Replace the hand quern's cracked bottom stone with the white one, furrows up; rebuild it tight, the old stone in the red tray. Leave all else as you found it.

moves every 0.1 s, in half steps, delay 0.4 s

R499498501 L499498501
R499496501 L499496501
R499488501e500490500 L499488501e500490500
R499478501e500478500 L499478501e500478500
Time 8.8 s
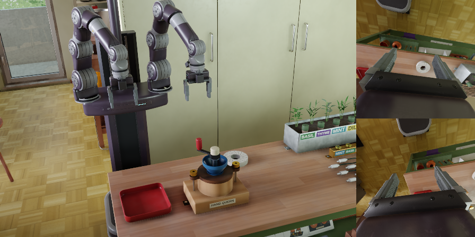C525 R432644603500600500597500524094e392553647 L516647623500600499597500525094e480553670

R499468501e500466500 L499466501e500466500
R499460501e500460500 L499458501e500460500
R499450501e499456501 L497450500e499456501
R499444501e497454503 L497446500e497454503
R499448501e497454503 L497448503e497454503
R497454503e499456501 L497452503e499456501
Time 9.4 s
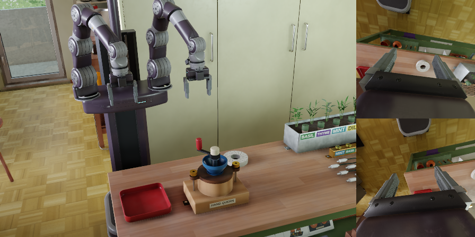C525 R432640604500600500597500524094e392549647 L516643623500600499597500525094e480549670

R497456503e500458500 L499456501e500458500
R499456501e500458500 L500454500e500458500
R497458500e500458500 L499456501e500458500
R497458500e500458500 L499456501e500458500
R499458501e500458500 L499458501e500458500
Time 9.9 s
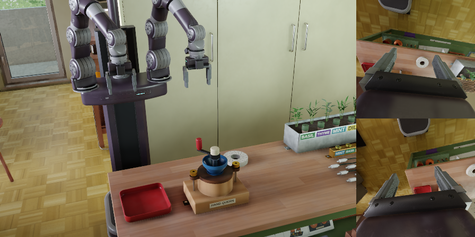C525 R432628603500600500597500524094e391537648 L516631623500600499597500525094e479537671

R499458501e500458500 L499458501e501458499
R499456501e500458500 L497458503e500458500
R499458501e500458500 L499458501e500458500
R497458503e500458500 L499456501e500458500
R497456503e500458500 L499456501e500458500
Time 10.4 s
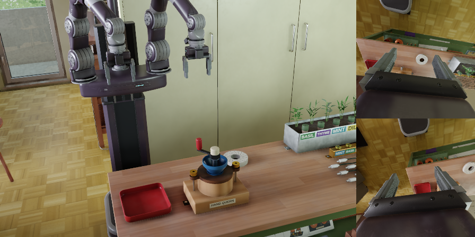C525 R432616603500600500597500524094e391526648 L516619623500600499597500525094e480527671

R499456501e500458500 L497456500e500458500
R499458501e500458500 L496458501e500458500
R499458501e500458500 L497456503e500458500
R499456501e500458500 L499456501e500458500
R499456501e500458500 L499456501e500458500
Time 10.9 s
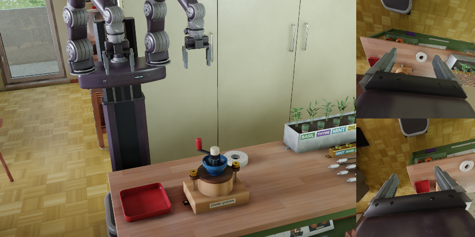C525 R432605604500600500597500524094e391515648 L516608623500600499597500525094e480516671

R497458503e500458500 L499458501e500458500
R497462503e500458500 L499460501e501458499
R499466501e503458497 L499466501e503460497
R497476500e504468496 L497476503e503468497
R497486500e501482499 L497486503e501482499
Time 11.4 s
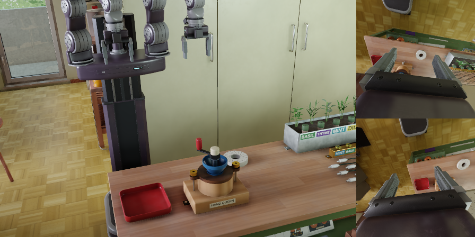C525 R432594603500600500597500524094e391504648 L516597623500600499597500525094e480504671

hold
hold
hold
B502502500
B508508500
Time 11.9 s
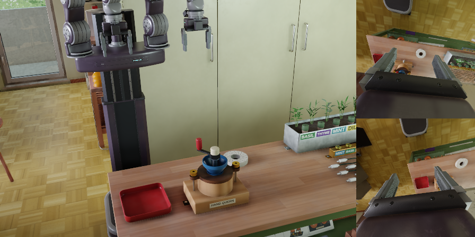C525 R432587603500600500597500524094e392496647 L516590623500600499597500525094e480496670

L500498500 B517516500
B526525500
B533532501
R513502493 B539538501
B544542501
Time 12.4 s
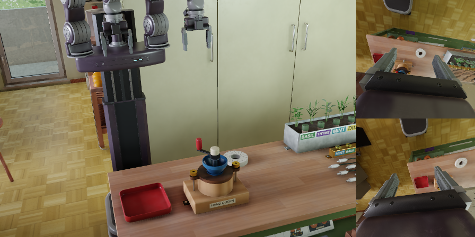C525 R433586603500600500597500524094e393496646 L517589623501600499597500525094e481496669

B548546500
B549547501
B549547501
B547546501
B544543500
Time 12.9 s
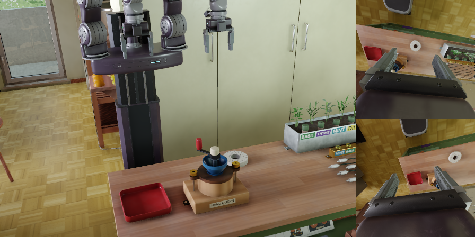C525 R458587588500600500597500524094e414496633 L541590608500600499597500525094e502496657

B539538500
B534532501
B527526501
B518518500
B509509500
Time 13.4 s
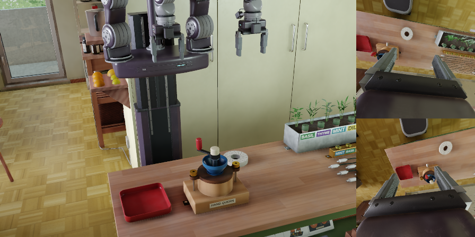C525 R485587571500600501597500524094e444496615 L568590591500600499597500525094e532496639

hold
hold
hold
hold
hold
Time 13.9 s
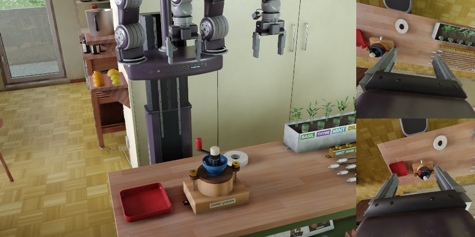C525 R500587562499600501597500525094e458496607 L583590583500600499597500526094e546496630

E497503
R499498501 L499498501 E479517
E449541
E417567
E398582
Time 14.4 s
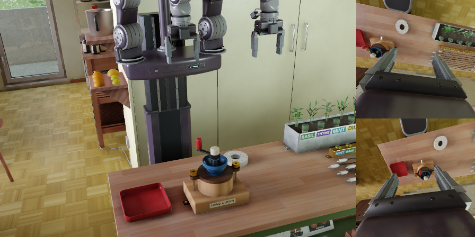C525 R499587563500600500597500525094e458496606 L582590583500600499597500526094e546496630

E399582
E421564
hold
hold
hold
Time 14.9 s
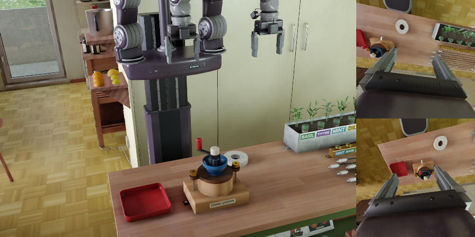C525 R499586563500600500597500525094e458496606 L582589583500600499597500526094e546496630

hold
hold
hold
hold
R493506496 L493502496500510500500
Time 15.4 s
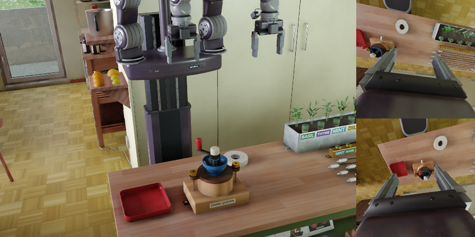C525 R499586563500600500597500525094e458496606 L582590583500600499597500526094e546496630

R484514490500500500494 L485506486500524500495
R471536478 L471522470500544500500
R459558467500500500490 L458536456500562500495
R451576456 L448546447500576500500
R447582451498500499494 L445550442500582500495
R445584450 L443552442499584502500
R444584452498500499495 L443552442498584501495
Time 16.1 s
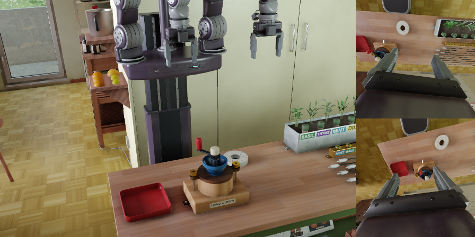C525 R496590560500600500597500525088e458496604 L580592580500600499600500509089e547497627

R444584454 L442552444498584501500
R444584454498500501494 L442552444498584501496
R444584452 L443552442498584501500
R444586452498498499494 L443552440498586501495
R446586453 L445552442499586502500
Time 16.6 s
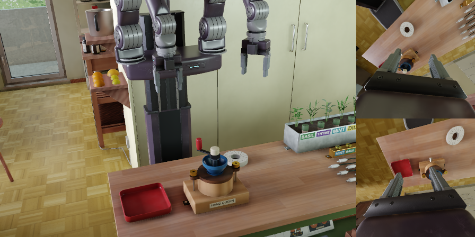C525 R483611548500600501597499525070e461504589 L566605565500600500581500441074e547502613

R446584453498500501494 L445554442499586502495
R446582453 L445554442498584501500
R449578456 L445552442498584501495
R459564467 L445552442498584501500
R471546476 L445552442498584501495
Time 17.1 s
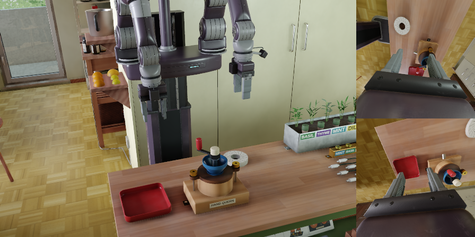C525 R471631537501600501597499525058e459518570 L553618550500600500525500403065e542513597

R486524490 L445552442498586501500
R496508499498500499497 L447552443498586501496
L449552443498584501500
L450550446498580501497
L458544454499568502500
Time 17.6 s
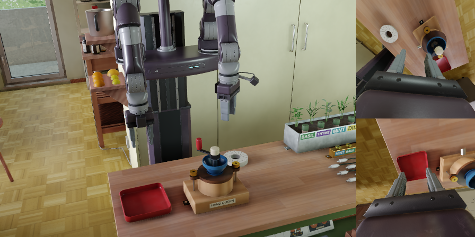C525 R458652525500600501597500525052e453533557 L537633533500600501445501417050e535527582

L470534465498550501500
L482518481498530501500
R501498502 L495506495
L501500502
hold
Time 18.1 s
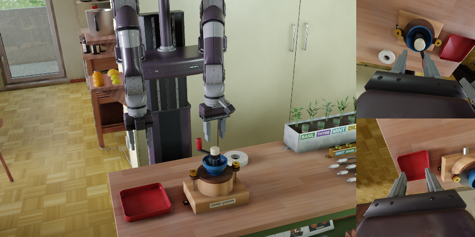C525 R458653524500600500597500525049e453534556 L525645520500600501405501469043e528546572

hold
L499498502500502500500
hold
L501498502
hold
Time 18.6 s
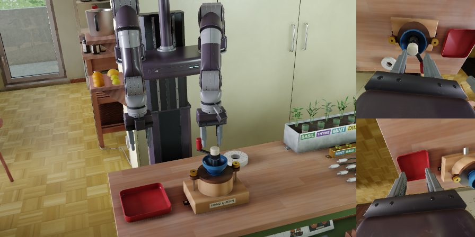C525 R458653524500600500597500525049e453534556 L522649516500600500401500487043e526550571

hold
R501496504 L501498504
L502496507
R501496504
hold
hold
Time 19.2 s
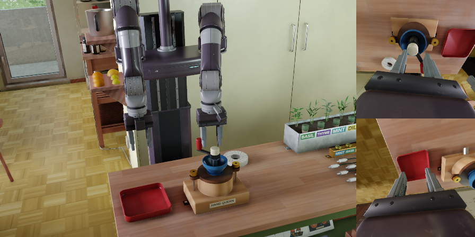C525 R458653524500600500597500525049e453535556 L522649516500600500401500488043e526550571

hold
L507504498500498500500
L514512493500496500500
L514518493500496500500
L511520497
L504520501
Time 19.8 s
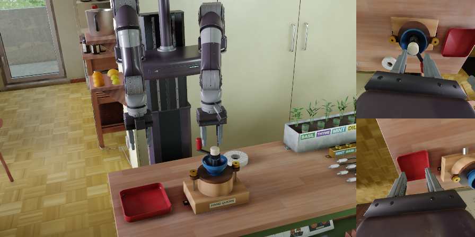C525 R458653525500600500597500525049e453534557 L522649516500600500401500487043e526549571

L501518502
R501498504
L501502502
hold
L501498502498500499478
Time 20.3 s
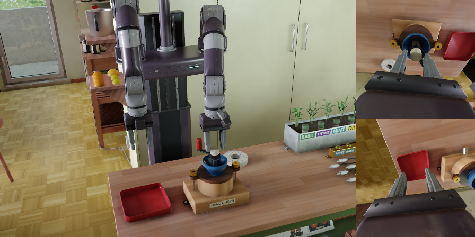C525 R458653525500600500597500525049e453534557 L525653515500600501401500485043e528554570

L499498502
hold
hold
hold
hold
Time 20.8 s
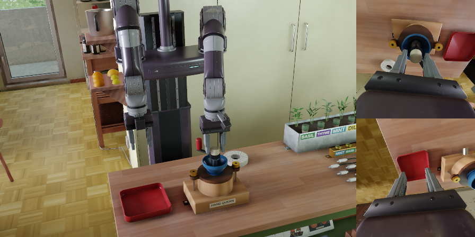C525 R458653525500600500597500525049e453534557 L525655515500600501401500485043e528555569

hold
hold
L499498502
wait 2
L499498502500456500500
L499498502500412500500
L499498502500390500500
L499498502498390499500
L499498502498392499500
L499498502501392498500
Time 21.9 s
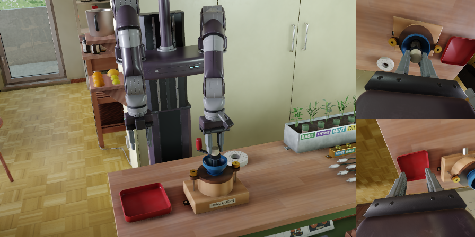C525 R458653525500600500597500525049e453534557 L525655515500600500406500467030e528556569

L499498502500392500500
L499498502498392499500
L499498502501390498500
L499498502501390498500
L499498504499392498500
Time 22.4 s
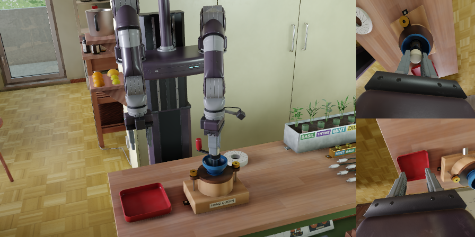C525 R458653525500600500597500525049e453534557 L525655514500600500476500403030e528556569

L499498504498392499500
L499498504498392499500
L499498504499392498500
L499498504501392498500
L499498504501390498500
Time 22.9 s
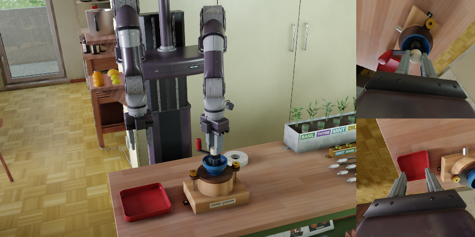C525 R458653525500600500597500525049e453534557 L525655514500600500567500426030e528556570

L499498504499392498500
L499498504501392498500
L499498504501392498500
L499498504501390498500
L499498504501392498500
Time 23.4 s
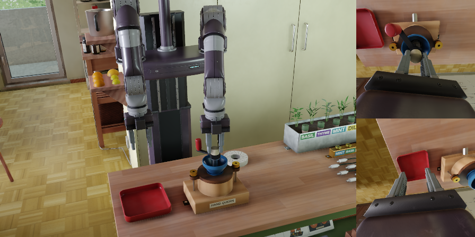C525 R458653525500600500597500525049e453534557 L525655514499600500599501514030e528556570

L499498504501392498500
L499498504501392498500
L497498503501392498500
L497498503501390498500
L497498503500390500500
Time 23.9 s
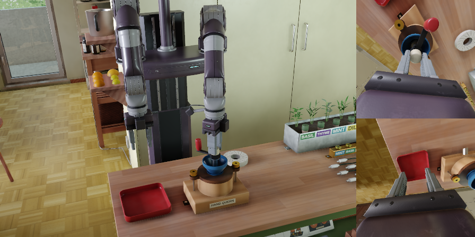C525 R458653525500600500597500525049e453534557 L525655514500600499544501590030e528555570

L497498503500392500500
L497498503500392500500
L498498501500392500500
L498498501500400500500
L498498501498434499500
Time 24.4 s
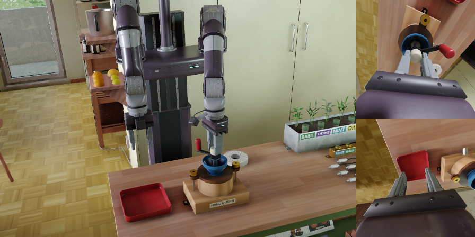C525 R458653525500600500597500525049e453534557 L525655515500600500449500586030e528556570

hold
hold
hold
L499498502500500500500
hold
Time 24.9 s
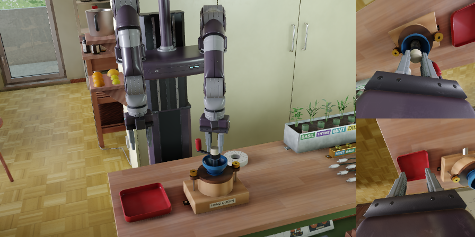C525 R458653525500600500597500525049e453534557 L525655515500600500403500526030e528556570

hold
hold
L499498502500502500511
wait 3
L501498504500516500500
L501498504500556500500
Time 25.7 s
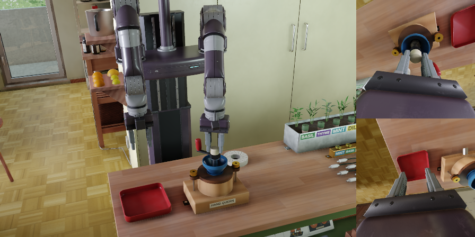C525 R458653525500600500597500525049e453534557 L525655514499600500403499526041e528556570

L501498502500592500500
L501498502500608500500
L501498502499610502500
L501498502499610502500
L501498502499608502500
